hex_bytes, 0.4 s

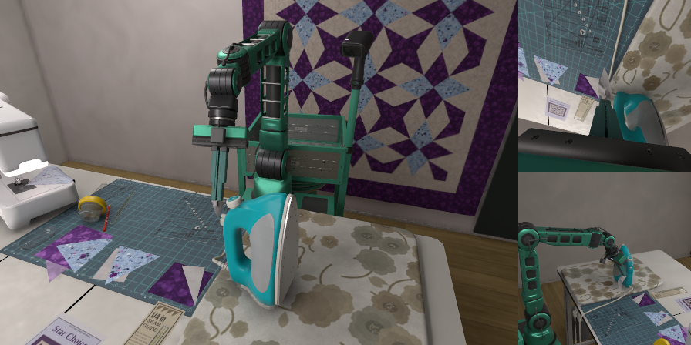R -103 388 652, -7 88 -47, 99 2 -11, 2. Camera 575, 0 45 89, 100 1 0

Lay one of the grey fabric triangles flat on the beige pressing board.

930C4678466A8054D0FFF
